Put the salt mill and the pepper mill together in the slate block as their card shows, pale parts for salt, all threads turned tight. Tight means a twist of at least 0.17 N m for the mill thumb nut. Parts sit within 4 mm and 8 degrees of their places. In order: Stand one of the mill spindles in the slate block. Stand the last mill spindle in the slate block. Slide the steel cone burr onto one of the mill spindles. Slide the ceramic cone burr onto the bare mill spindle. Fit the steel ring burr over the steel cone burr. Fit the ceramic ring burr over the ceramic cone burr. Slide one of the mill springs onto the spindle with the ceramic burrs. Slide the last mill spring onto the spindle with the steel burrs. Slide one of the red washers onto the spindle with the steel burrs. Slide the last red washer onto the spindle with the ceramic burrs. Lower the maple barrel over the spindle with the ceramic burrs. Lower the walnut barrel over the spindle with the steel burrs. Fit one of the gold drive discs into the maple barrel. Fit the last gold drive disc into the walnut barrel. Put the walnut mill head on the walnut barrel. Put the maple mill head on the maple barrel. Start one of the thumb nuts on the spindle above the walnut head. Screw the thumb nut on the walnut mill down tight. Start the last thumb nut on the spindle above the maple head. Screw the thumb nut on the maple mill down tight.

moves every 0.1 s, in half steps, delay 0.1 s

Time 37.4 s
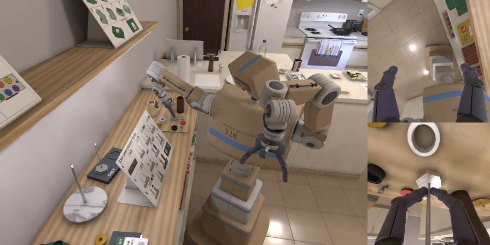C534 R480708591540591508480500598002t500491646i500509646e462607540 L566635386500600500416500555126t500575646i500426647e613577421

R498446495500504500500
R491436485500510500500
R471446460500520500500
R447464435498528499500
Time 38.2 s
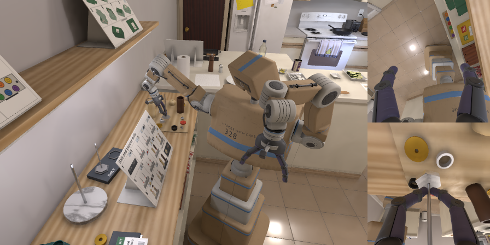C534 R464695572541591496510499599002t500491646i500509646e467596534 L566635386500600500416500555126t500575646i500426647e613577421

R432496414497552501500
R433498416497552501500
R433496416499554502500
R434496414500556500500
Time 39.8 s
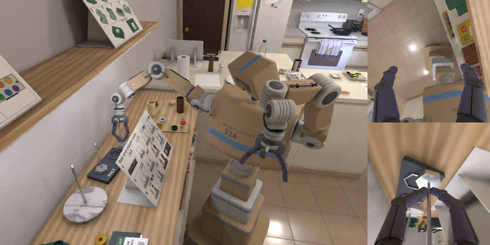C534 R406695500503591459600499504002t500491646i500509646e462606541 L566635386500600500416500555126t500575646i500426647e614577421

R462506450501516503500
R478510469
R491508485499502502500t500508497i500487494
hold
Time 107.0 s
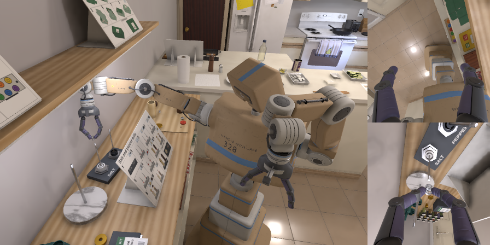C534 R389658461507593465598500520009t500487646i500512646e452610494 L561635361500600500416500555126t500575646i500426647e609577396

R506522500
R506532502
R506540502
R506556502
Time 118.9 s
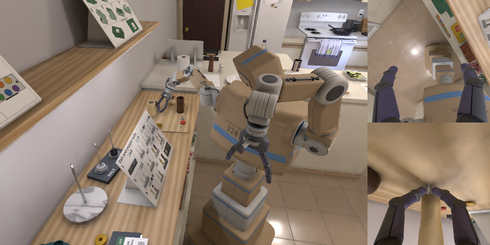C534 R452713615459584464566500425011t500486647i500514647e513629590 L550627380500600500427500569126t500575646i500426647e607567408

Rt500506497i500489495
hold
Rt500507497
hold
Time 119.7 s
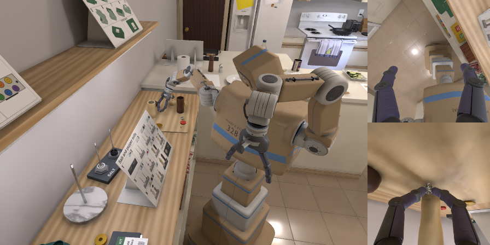C534 R452712615459584464566500425009t500487646i500513646e513628590 L550627380500600500427500569126t500575646i500426647e607567408

R502422498
R504400501500496500500
R502388498500494502500
R500386492498492502500
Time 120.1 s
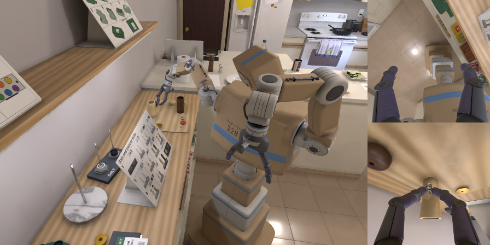C534 R452695615460584464567500426009t500487646i500513646e515617589 L550627380500600500427500569126t500575646i500426647e607567408

R497386485498490502500
R491390474498490500500
R486394460498490500500
R478408440498490502500
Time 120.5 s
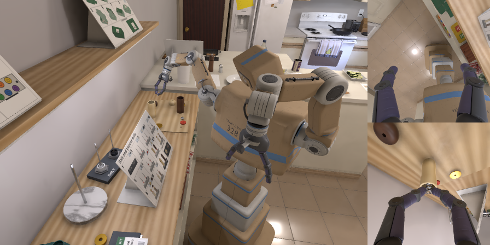C534 R451673611462584462572500430009t500487646i500513646e516605585 L550627380500600500427500569126t500575646i500426647e607567408

R471424424498488502500
R464442411498488502500
R461462404498488502500
R458476397500488502500
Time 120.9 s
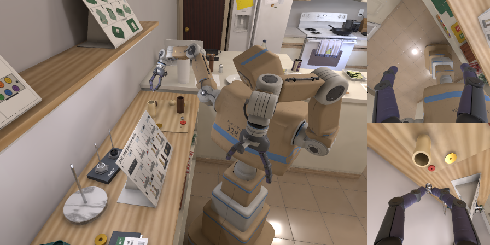C534 R444659596465584459577500436009t500487646i500513646e516593579 L550627380500600500427500569126t500575646i500426647e607567408

R458486397500486502500
R458492397498486502500
R460496398498488500500
R460498398500488500500
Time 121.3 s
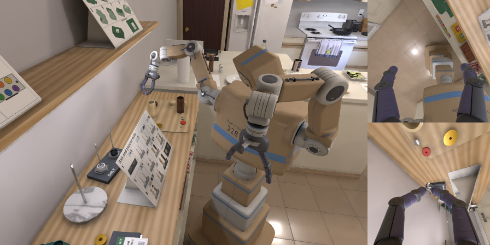C534 R435657574469584455582500443009t500487646i500513646e513588574 L550627380500600500427500569126t500575646i500426647e607567408

R458496397500488502500
R456496397498488502500e456494474
R458496399498488502500
R458498397500488502500
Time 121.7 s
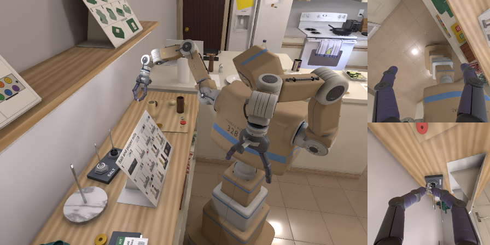C534 R426657553473584453587500450009t500487646i500513646e506585569 L550627380500600500428500569126t500575646i500426647e607567408

R459496395500488502500
R458496397500490502500
R460496400498490502500
R458496397498490502500
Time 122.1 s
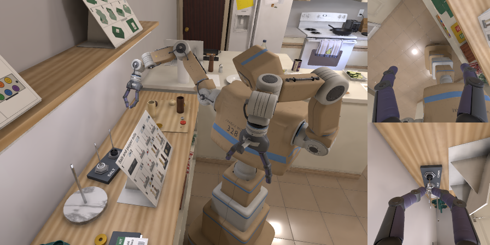C534 R417658532477584451591500458009t500487646i500513646e496585562 L550627380500600500428500569126t500575646i500426647e607566408

R458496397498490500500
R458494397500492502500
R458494397500492502500
R460494400500494502500
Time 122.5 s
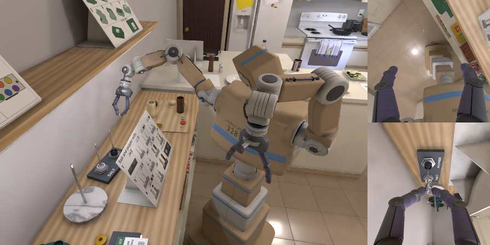C534 R408658510481584450593500464009t500487646i500513646e485587553 L550627380500600500428500569126t500575646i500426647e607566408

R461496404498494502500
R469500424
R479502444
R492500472500500502500
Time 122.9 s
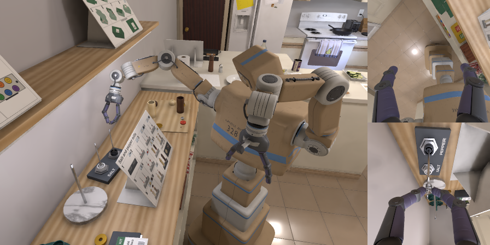C534 R400658493483584449595499467009t500487646i500513646e475591541 L550627380500600500428500569126t500575646i500426647e607566408

hold
hold
hold
hold
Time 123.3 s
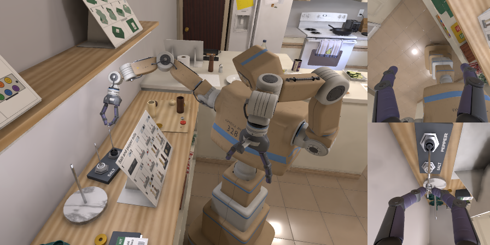C534 R399658490483584449595500467009t500487646i500513646e474592538 L550627380500600500428500569126t500575646i500426647e608566408

hold
hold
R503496503
hold
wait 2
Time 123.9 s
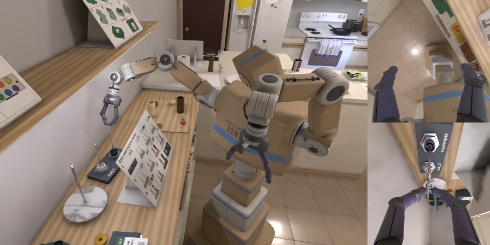C534 R399658491482584448595500467009t500487646i500513646e474593538 L550627380500600500427500569126t500575646i500426647e607566408

R503508497
R503522497
R505532497
R504538499
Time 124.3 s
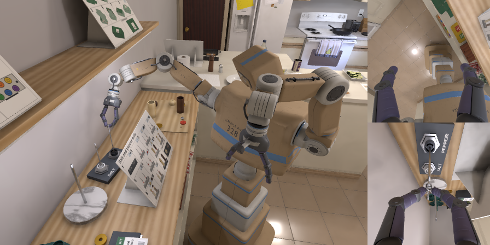C534 R399662490483584449595500467009t500487646i500513646e473593538 L550627380500600500427500569126t500575646i500426647e607566408

R504552501
R504568501500500502500
R504582501
R504588501
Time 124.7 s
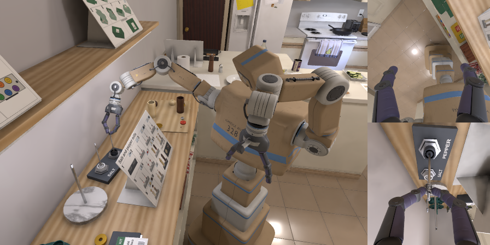C534 R399674490482584448595500468009t500487646i500513646e471598539 L550627380500600500428500569126t500575646i500426647e607566408

R504586501
R504584501
R504572501
R504560501
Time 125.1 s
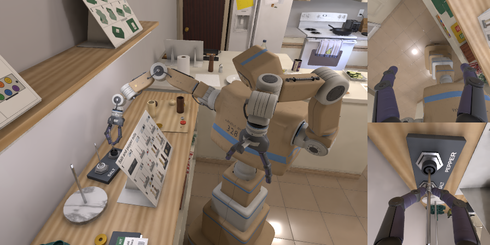C534 R399693490482584449595500468009t500487646i500513646e466607538 L550627380500600500428500569126t500575646i500426647e608566408

R504542501
R504526501
R504512501
hold
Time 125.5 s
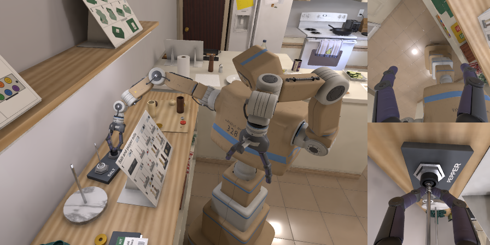C534 R399701490482584448595500468009t500487646i500513646e464613538 L550627380500600500428500569126t500575646i500426647e608566408

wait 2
Rt500503499i500496499
Rt500499500i500499500
Rt500498500i500502500
R504494501t500496500i500504500
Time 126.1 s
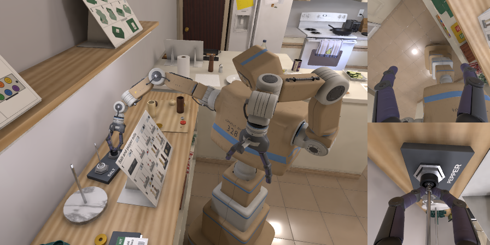C534 R399702490482584448595500468010t500487646i500513647e463614538 L550627380500600500427500569126t500575646i500426647e608566408

R508486510t500490500i500511500
R513478523t500481500i500520500
R523464544i500517500e517472526
R534458560500498500500
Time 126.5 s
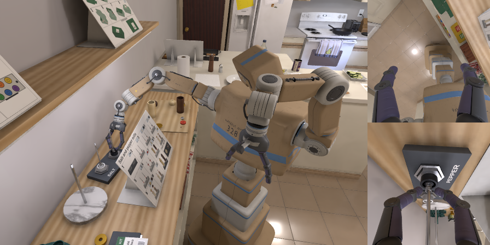C534 R399700492482584448595500468031t500476646i500523647e465612540 L550627380500600500428500569126t500575646i500426647e608566408

R556470571502494498500
R576490575505488497500i500501500
R586500577505484497500
R590504578507480497500
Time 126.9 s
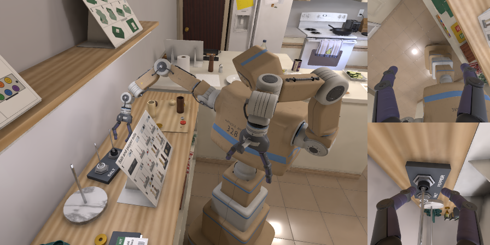C534 R409695506484584449596500471052t500466646i500534647e472604549 L550627380500600500427500569126t500575646i500426647e607567408

R588504576507478497500
R590506578509476498500e528468514
R588506576509474498500e523470505
R590504576509474498500e522474503
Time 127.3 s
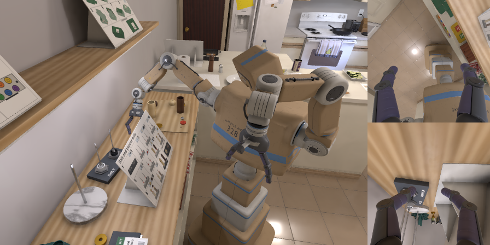C534 R427697521492587451599501485052t500466646i500534647e480597556 L550627380500600500427500569126t500575646i500426647e607567408

R588504576508474500500e520480502
R588504578508472500500e515482499
R588506578508472500500
R588506576508472500500
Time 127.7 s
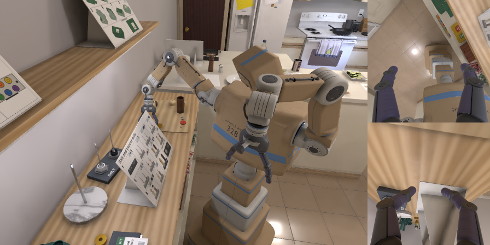C534 R445698537500589455600501503052t500466646i500534647e485591557 L550627380500600500427500569126t500575646i500426647e607567408

R589506574508472500500
R590504576508472500500
R588506576508474500500
R588506576508476500500
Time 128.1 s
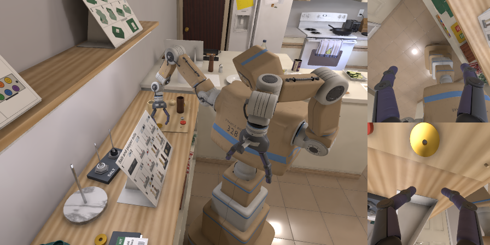C534 R463700553508592461597501522052t500466646i500534647e487588556 L550627380500600500427500569126t500575646i500426647e607567408

R588506576508478502500
R587506574506480501500
R588506576506482501500
R583504571504486501500
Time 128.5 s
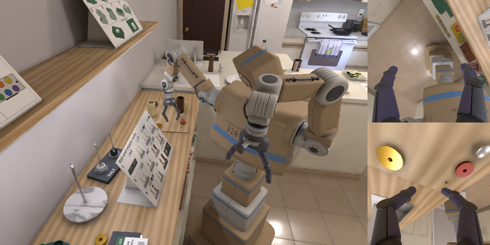C534 R480702568512593467593501537052t500466646i500534647e488589558 L550627380500600500427500569126t500575646i500426647e607567408

R568504557504492501500
R551502541502496498500e499518516
R528500522
R512498509
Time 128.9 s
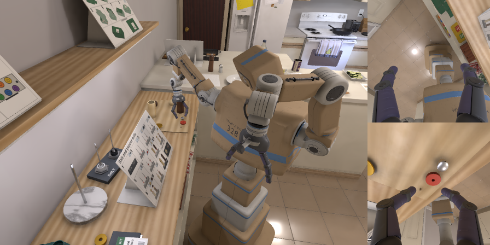C534 R493703580514594470590501543052t500466646i500534647e489592563 L550627380500600500427500569126t500575646i500426647e607567408

hold
hold
R505514495
R508532491
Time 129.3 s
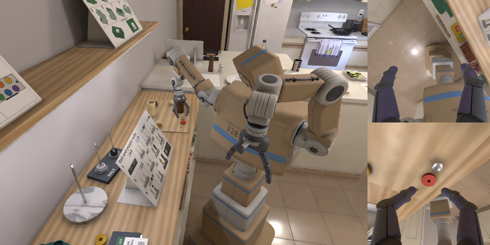C534 R495703582515594470590500544052t500466646i500534647e489593563 L550627380500600500427500569126t500575646i500426647e607567408

R508544490
R508544491
R508534493
R505522495
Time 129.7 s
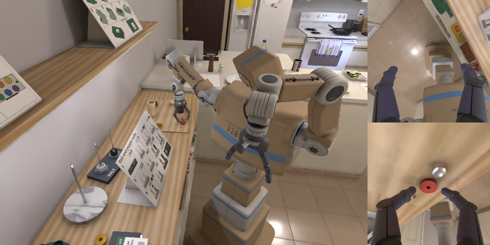C534 R496713580515594470590500544052t500466646i500534647e487598566 L550627380500600500427500569126t500575646i500426647e607567408

R503510497
hold
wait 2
Rt500505500i500495500
hold
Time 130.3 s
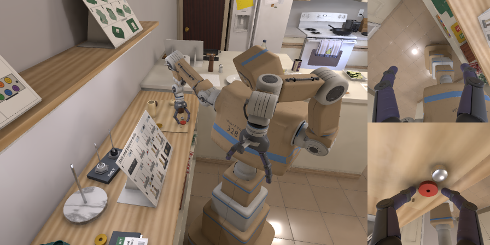C534 R497715579515594470590499544051t500466646i500534646e486600566 L550627380500600500427500569126t500575646i500426647e607567408

hold
Rt500505500i500495500
Rt500505500i500495500
Rt500505500i500495500
Rt500505500i500495500
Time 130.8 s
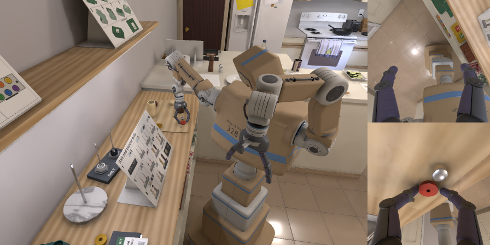C534 R497714579515594470590500544042t500472646i500530647e486600566 L550627380500600500427500569126t500575646i500426647e607567408

Rt500505500i500495500
Rt500505500i500495500
Rt500503499i500496499
Rt500506498i500491498
Rt500509497i500486496
hold
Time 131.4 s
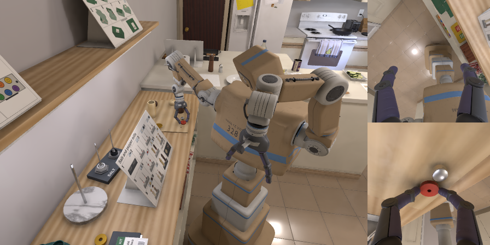C534 R497714579515594470590500544036t500475646i500527646e486600566 L550627380500600500427500569126t500575646i500426647e607567408

hold
R502486500t500509498i500487497
R504470501
R504448499t500507498i500489497
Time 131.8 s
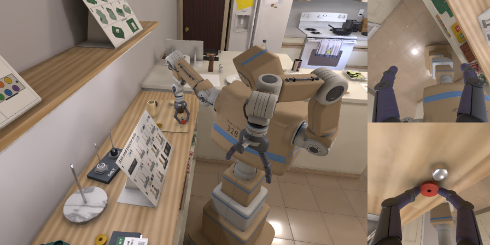C534 R496713579515594470590500544034t500475646i500526646e486600566 L550627380500600500427500569126t500575646i500426647e607567408

R511430498t500504499i500493499
R536424495i500494499
R563434491i500493499
R584458487t500506499i500491498
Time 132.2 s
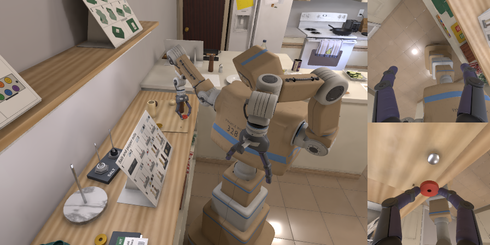C534 R501700579515594471590500544035t500475646i500527647e489591561 L550627380500600500427500569126t500575646i500426647e607567408

R591482487t500507498i500490497
R576496489t500506498i500491498
R555500493498498500500t500504499i500494499
R531498496
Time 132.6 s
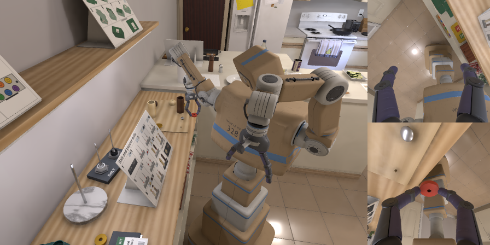C534 R516697576514594470590500544035t500475646i500526646e492587560 L550627380500600500427500569126t500575646i500426647e607567408

hold
hold
hold
hold
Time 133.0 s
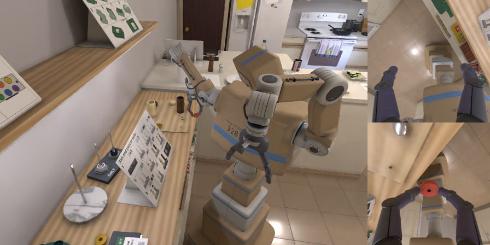C534 R519697576515594470590500544035t500475646i500527647e492588561 L550627380500600500427500569126t500575646i500426647e607567408

hold
R502500500
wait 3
B502501502
B510504507
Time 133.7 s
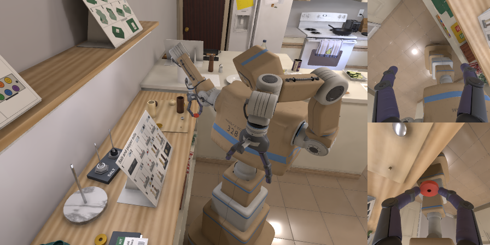C534 R519697576515594470590500544035t500475646i500527647e492588561 L550627380500600500427500569126t500575646i500426647e607567408

B521509514
R501496494 B532514522
B539518528
B545521532
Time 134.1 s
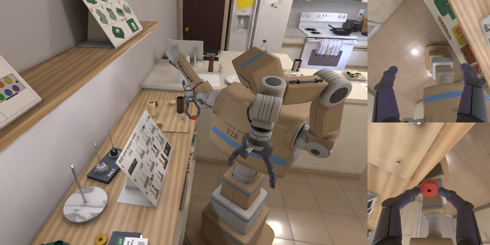C534 R513697567516594470588501547035t500475646i500527647e486588550 L551627372500600500425500566126t500575646i500426647e607567401

B546522533
B546521532
B540518528
B533515523
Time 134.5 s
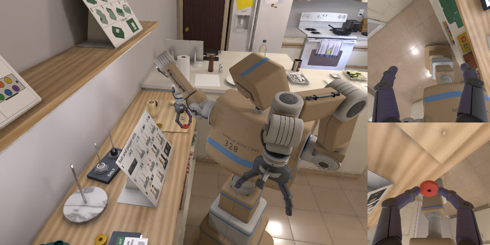C534 R498697539518594472583500555035t500475646i500527647e474588521 L554627349500600500419500559126t500575646i500426647e607567384

B524511517
B513505509
hold
hold
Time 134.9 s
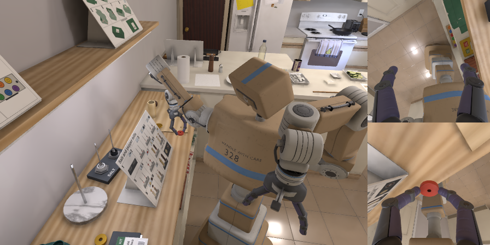C534 R492697524520594473580500559035t500475646i500527647e468588506 L557627337500600500417500555126t500575646i500426647e608567375

hold
hold
hold
hold
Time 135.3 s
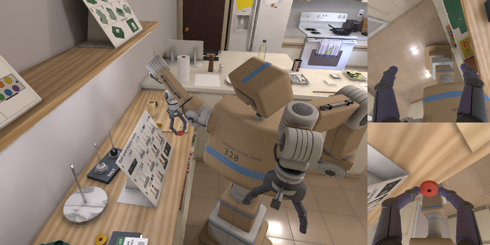C534 R492697525520594473580500559035t500475646i500527647e468588505 L557627338500600500416500555126t500575646i500426647e608567374

hold
R504476502
R502448501
R503418499
